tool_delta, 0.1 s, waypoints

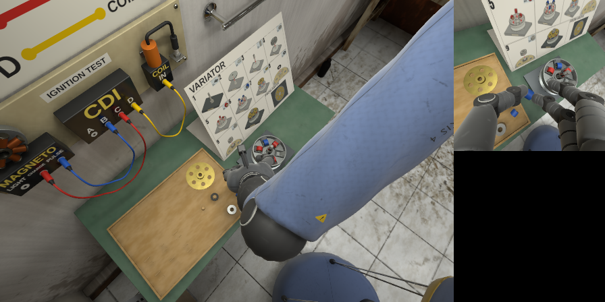R 77 625 215, 2 86 51, 97 -15 20, 21, tips 0 -14 176, 15 46 179, -15 15 177. Base. Camera 750, 3 92 39, 100 -4 0

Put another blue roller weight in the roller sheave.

R508510499492491513484t500509497i500500500m500489496 B500500500
